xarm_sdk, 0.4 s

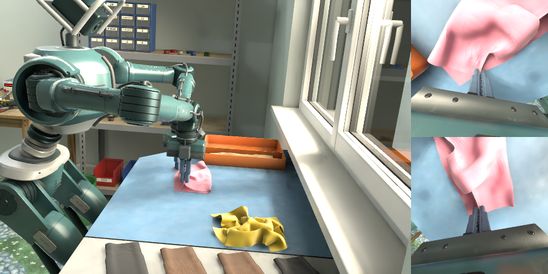R 405 -86 777, 0 1 -100, 100 -4 0, 2. L 365 74 755, 0 0 -100, -72 -69 0, 2. Base. Camera 520 -1227 1242, -5 96 -28, 100 7 6
right.set_servo_cartesian([404.6, -85.9, 777.4, 179.9, -0.4, 87.5])
right.set_gripper_position(18)
left.set_servo_cartesian([365.5, 74.2, 755.4, -180.0, -0.3, -46.3])
left.set_gripper_position(18)
base.move(0.0, 0.0, 0.0)

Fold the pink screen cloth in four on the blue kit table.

right.set_servo_cartesian([409.2, -85.2, 792.6, 179.9, -0.5, 88.4])
right.set_gripper_position(13)
left.set_servo_cartesian([376.5, 87.0, 782.5, -179.9, -0.4, -57.1])
left.set_gripper_position(5)
base.move(0.0, 0.1, 0.0)
